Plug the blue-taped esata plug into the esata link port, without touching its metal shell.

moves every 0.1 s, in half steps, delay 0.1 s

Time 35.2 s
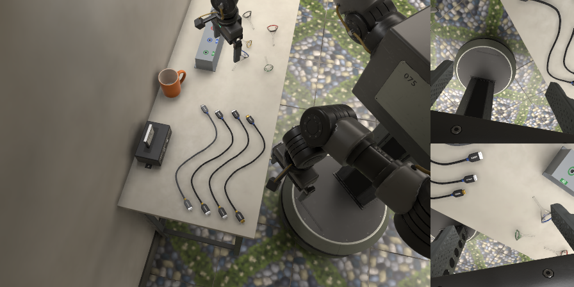C565 R501728441500600500448500585110e539627479 L540719324500600500448500585110e582635280

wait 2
R502500504
R503504508
R503506514498500500500
R504508518496500500500
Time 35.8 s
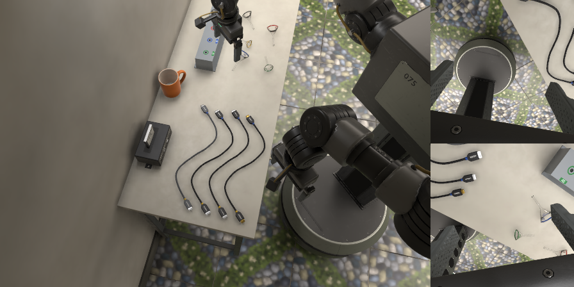C565 R501729442500600500447500585110e540628480 L540719324500600500448500585110e582635281

R504512522496500500500
R506516526496500500500
R509522527494500501500e519534536
R510528525494498501500e520542540
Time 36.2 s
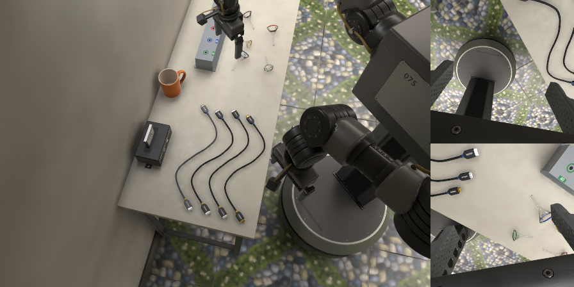C565 R502732447500600496447503585110e543631485 L540719324500600500448500585110e582635281

R514534523494496501500e518546539
R518538518492494499500e517550537
R519544512492492499500e515556535
R520552504490490497500e511562531
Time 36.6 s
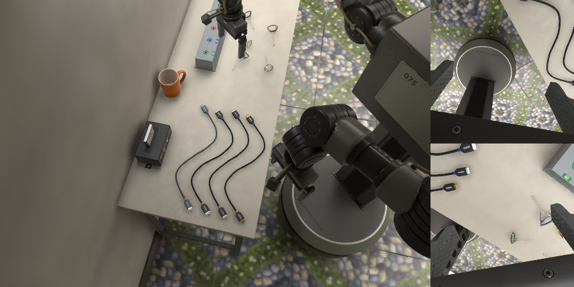C565 R505739452500600490444508583110e547641493 L540719324500600500448500585110e582635281

R520556496490486497500e504568526
R519558486490484497500e500574522
R520560476490480497500e493574515
R519560466492476497500e484572505
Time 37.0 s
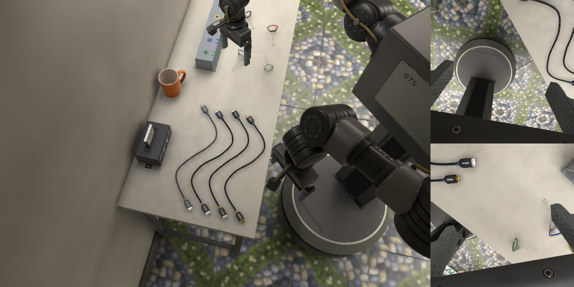C565 R510752450504598482436516575110e548656499 L540719324500600500448500585110e582635281

R516558456492470499500e475572494
R513554449492468499500e471570493
R513550443492464501500e464562481
R509544441494462501500
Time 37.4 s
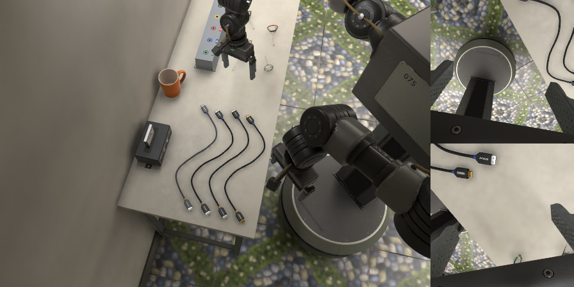C565 R513764440510597478421522558110e544671499 L540719324500600500448500585110e582635281

R505538441496460502500e455548466 Le500500500
R501532444498456504500e452538462
R492524440501450508500e443528451
R489518447503452510500e445518449
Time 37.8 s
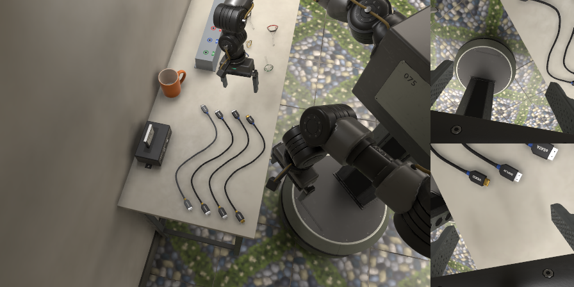C565 R514772428515597479407521529110e535682492 L540719324500600500448500585110e582635281

R486510457505456510500e451504452
R481504466507456511500e451496448
R475496472509458511500e453484448
R472492479511458513500e457474450
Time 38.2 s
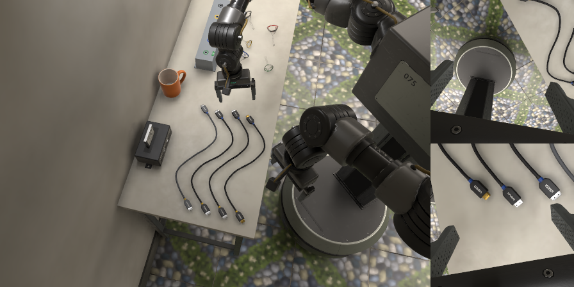C565 R510774419513598488401513497110e523683481 L540719324500600500448500585110e582635281

R469488487513460513500e461470451
R465484493513464513500e466470455
R464480497513468513500e472468458 Le500498500
R466478501513472513500e479464464
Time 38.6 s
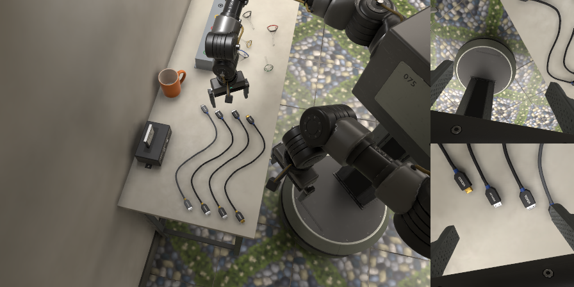C565 R503771417505600500405505470110e515677470 L540719324500600500448500585110e582635281

R466476503513476513500e483466467 L502500500
R468476505513478511500e485468471
R472478507513482509500e487472473
R474480506511486507500e490472479
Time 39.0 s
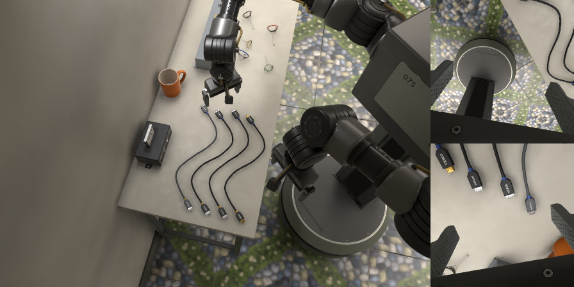C565 R495766418496599509412501453110e511670463 L540719324500600500448500585110e582635281

R480486506509488507500e495480486
R486486505507492505500e497484492
R494492503e497490494
R498496500
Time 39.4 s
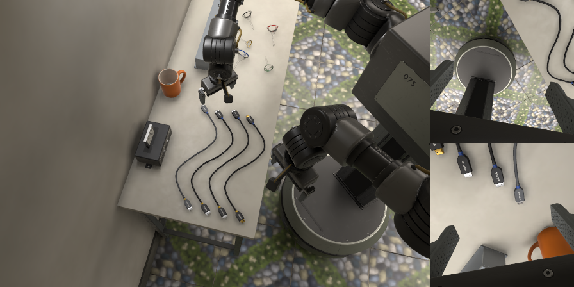C565 R492763419491599515415500447110e510666460 L540719324500600500448500585110e582635281

hold
hold
R500500500
R500502500500498500485
R500514500
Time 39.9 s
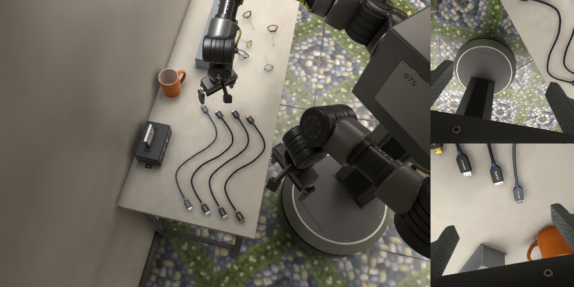C565 R491763419491599515415500447110e510665459 L540719324500600500448500585110e582635280

R500530500500500500468
R500542500
R500546500500500500481
R500550500
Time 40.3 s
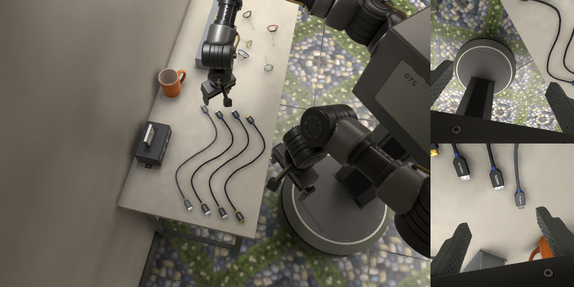C565 R491770419491598515416501446071e509668458 L540719324500600500448500585110e582635280

R502552500500500502495e495538494
R502550500e500540498
R502542500e500536498
R500524498e500522500
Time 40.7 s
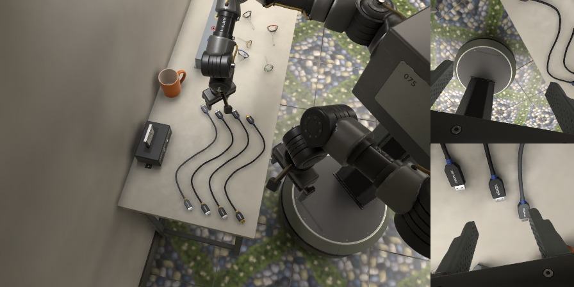C565 R492781419490598515416500446060e508676456 L540719324500600500448500585110e582635281

hold
R500500500
hold
R500502500500500500481
R504522496
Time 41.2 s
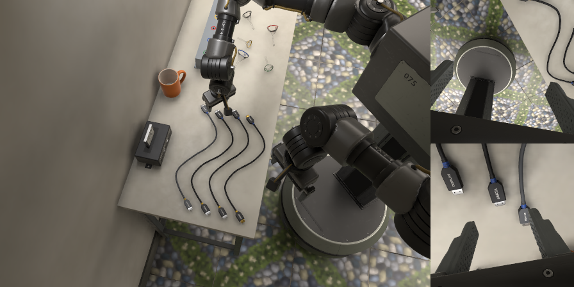C565 R492783419490598515416500446060e508679456 L540719324500600500448500585110e582635280

R509544493498500498475
R511552493
R507548493500500500500
R506538495
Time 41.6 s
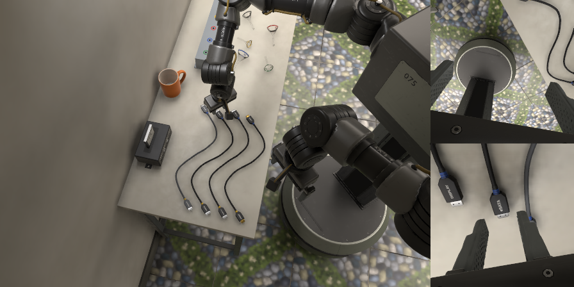C565 R493791418491599514416500447035e507683454 L540719324500600500448500585110e582635280

R504530498
R502522500
R500516500
hold
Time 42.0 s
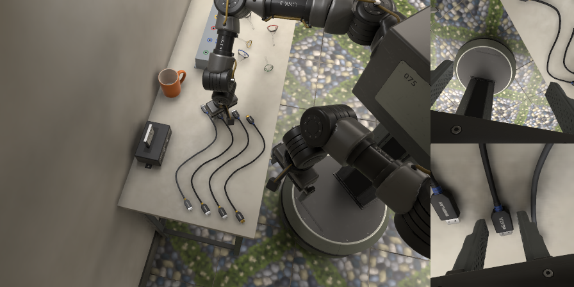C565 R494798417491599515416500446035e506688452 L540719324500600500448500585110e582635280

hold
R502500500500500500465
hold
hold
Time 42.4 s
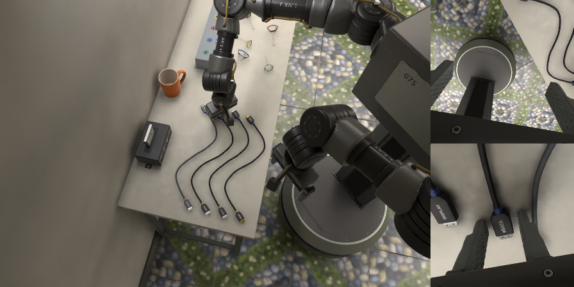C565 R494799417491599515416500446032e506688451 L540719324500600500448500585110e582635280

hold
hold
hold
R500468496498500500500e501476508 L495498494508490501496e508498481
R499438492496502500500 L491496489516480503491e515498462
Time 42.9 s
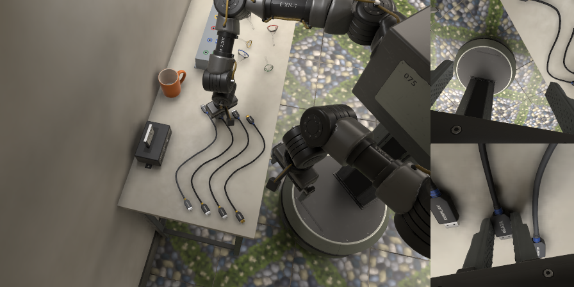C565 R494798417491599514416500446021e506688451 L540719324500600501447500585110e582635280

R499420486492502501500 L488494483520474504500e517506448
R498414478488502499500 L488494481522472504489
R497408470482504500500 L486494483522470504500
R497404466480506498500 L484494483522470504495
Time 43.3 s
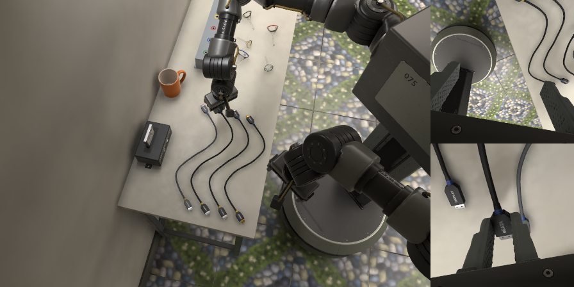C565 R493781413491599507415496448021e508679457 L538718321496599515432486572097e585636271

R497400464478506498500 L485492485522470504500
R496396460476506498500 L486494483522470504495
R498396458474506498500e523462534 L484492481522472504500
R498396458474506498500 L484492479522472504495
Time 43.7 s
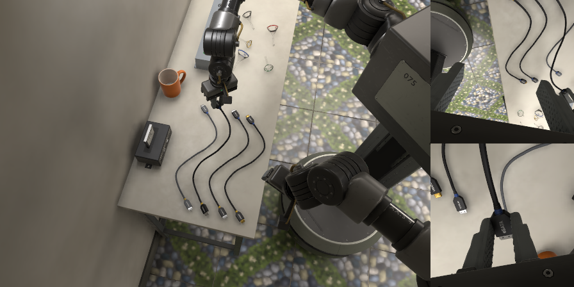C565 R492759406491599490412488453021e513671466 L534716317488595529418474551087e589642258

R496396458474506498500 L484492481522470504500
R496396458474506498500 L484494481522470504495
R496398458474506498500 L482492482522470504500
R496404454474506498500 L484492481522470504495
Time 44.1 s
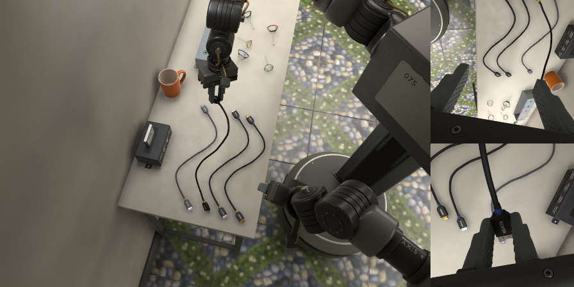C565 R492736397491595472410480461021e517665473 L530715313478588541410465527077e595649248

R495414444472506499500 L484492481523470506500
R494432434472506499500e502484498 L482492482523472506496
R491450423472506499500 L482492480524472504500
R490466411470506499500 L482492480524470504495
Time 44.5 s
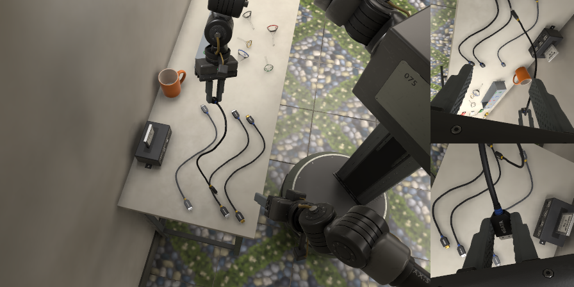C565 R491720384490588454408474469021e519661474 L527713309465580549409459501068e601657239

R489486399470506499500 L482492478522470504500
R488498391468508499500 L482492478522470504495
R487502387468508499500 L482492478522470504500
R487504387468508501500e469522449 L482492480522470504495
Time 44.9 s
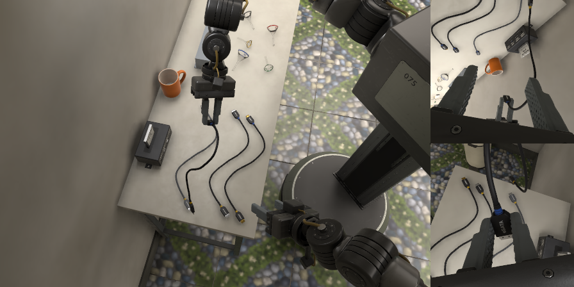C565 R488717362489576436407470480021e514662467 L523711305451570553413459473058e607664233

R487506387468508501500e471522446 L484490477522470504500
R490506388468508499500 L484490477522470504495
R490504388468508499500 L484492477522472504500
R488502389468508499500 L482490478523472506495
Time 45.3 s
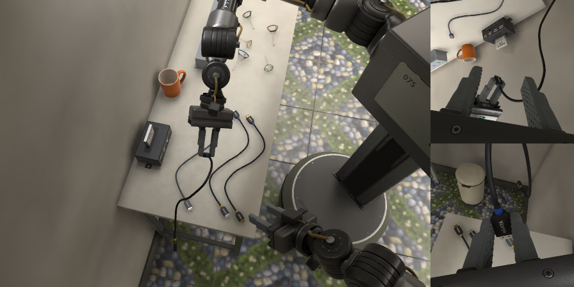C565 R486717338486560421406468493021e508667455 L519709300438560551423464448048e612672228

R486504389468508501500 L482494476523470506500
R486506389468508501500 L484492475522470504495
R488506391470508499500e485558421 L484490475522470504500
R488504391470508499500e488554417 L484490475522470504495
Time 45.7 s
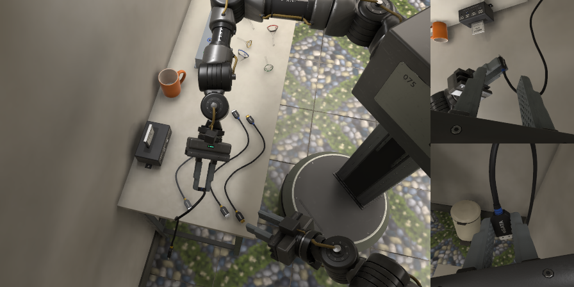C565 R483718314482541411405468505021e502677440 L515708294426549545437472427038e616679226

R489504403472508501500 L484492475522470504500
R490508415474508500500 L486496475522470504496
R491502428478506500500 L483488473523470506500
R495504444484504499500 L484492475522472504495
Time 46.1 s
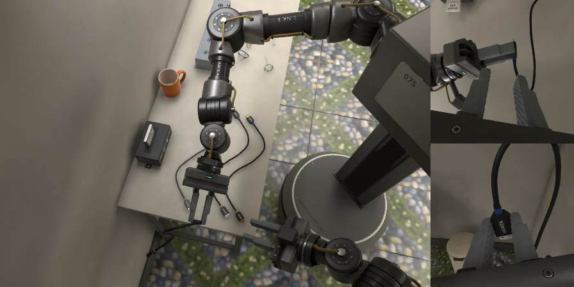C565 R480719293477524405405471515021e501688423 L512706289415540535456485411029e618684225

R497502470490504501500 L480494478520472504500
L474498482518474504500
L463504491514480503500
L452510498510486501500e468512521
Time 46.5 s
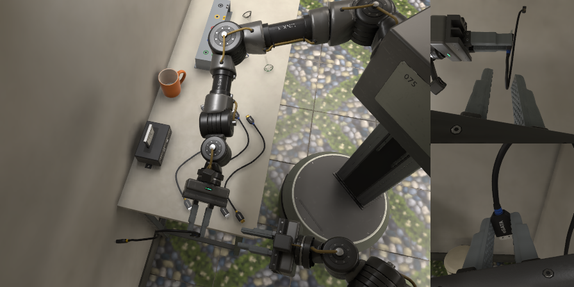C565 R480719288476518405406472519021e502694416 L507705284409533523475498403024e618689226

L440516504506492501500
L437520510502496502497
L445520511
L457516510
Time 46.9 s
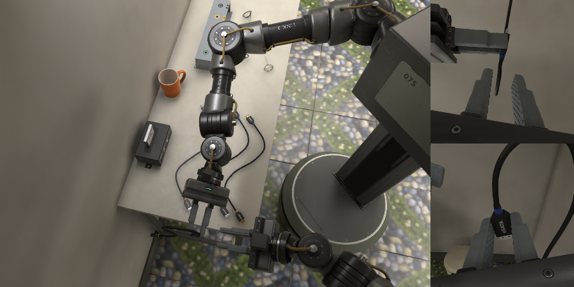C565 R480719288475518405406472519021e502694416 L494709285407532519480502402023e610693231

L476508506
hold
hold
hold
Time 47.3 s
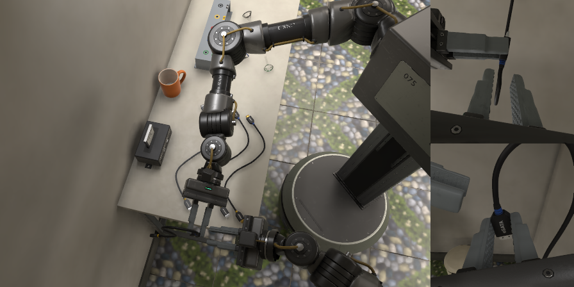C565 R480719288476518405406472519021e502694416 L489710286407532519480501402021e605694235

L500500500
hold
R500500500
hold
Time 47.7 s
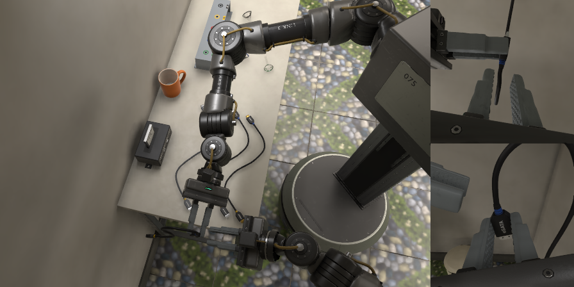C565 R480719288476518405406472519021e502694416 L489710286407532519480501402021e605694235

hold
hold
hold
hold
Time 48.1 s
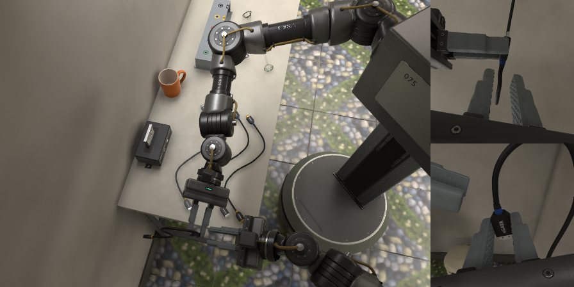C565 R480719288475518405406472519021e502694416 L489710286407532519480501402021e605694235

hold
hold
hold
hold
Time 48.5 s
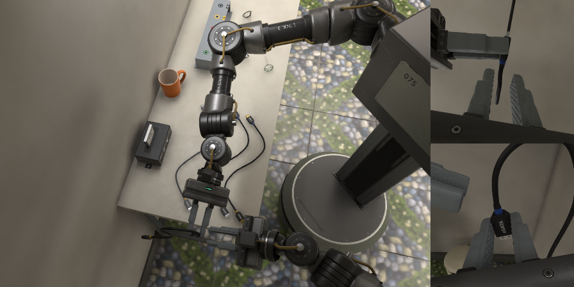C565 R480719288476518405406472519021e502694416 L489710286407532519480501402021e605694235

hold
hold
hold
hold
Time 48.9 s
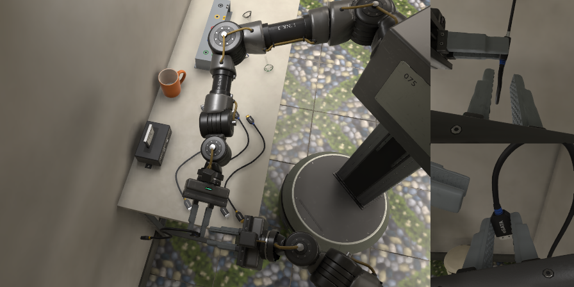C565 R480719288476518405406472519021e502694416 L489710286407532519480501402021e605694235

hold
hold
hold
hold
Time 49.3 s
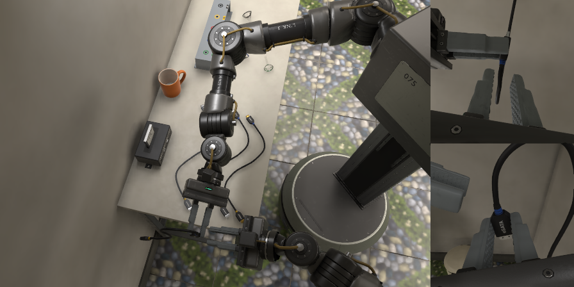C565 R480719288476518405406472519021e502694416 L489710286407532519480501402021e605694235

hold
hold
hold
hold
hold
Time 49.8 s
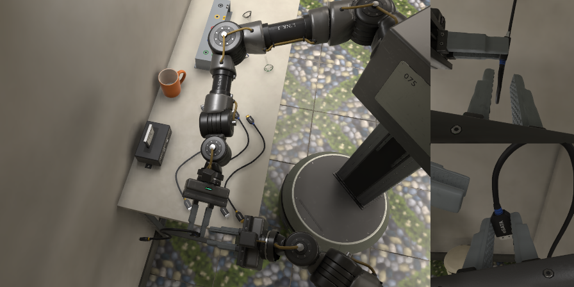C565 R480719288476518405406472519021e502694416 L489710286407532519480501402021e605694235

L488504503
L474510506
L467512509
L465512507
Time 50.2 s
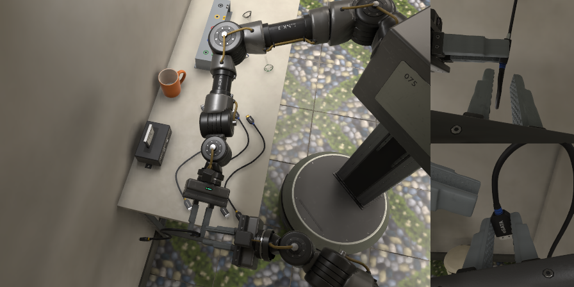C565 R480719288475518405406472519021e502694416 L486712287407532519480501402021e603694237

L470510507
L480508504
L490504503
hold
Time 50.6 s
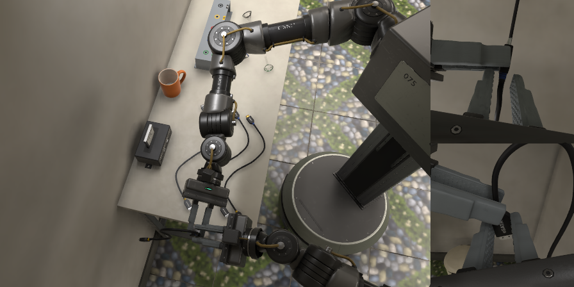C565 R480719288476518405406472519021e502694416 L480714288407532519480501402021e599695241

hold
L500498500500500500479
hold
hold
hold
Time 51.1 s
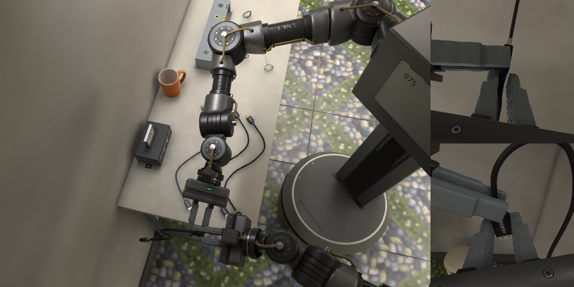C565 R480719288476518405406472519021e502694416 L480714288407532519480501402009e599695241

hold
hold
R500500502500500500513
hold
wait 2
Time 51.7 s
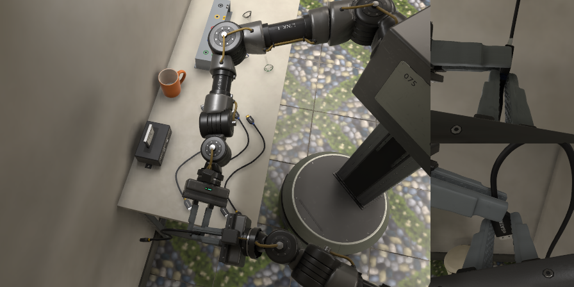C565 R480719288476518405406472519025e502694416 L480714288407532519480501402008e599695241

hold
hold
R503498514498500498500
R507496537495500494500
R509494553491502487500e501500552
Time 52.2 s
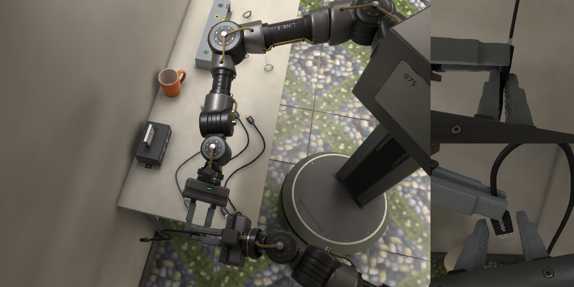C565 R480719289476518405406473519034e502694417 L480714288407532519480501402008e599695241

R509490553486504477500e505508552
R505488536483504471500e508518539 L500500502512498497500
R501488516481504468500e508526519 L502500500530490493500
R498490504479504468500e507526507 L502502498553482489500
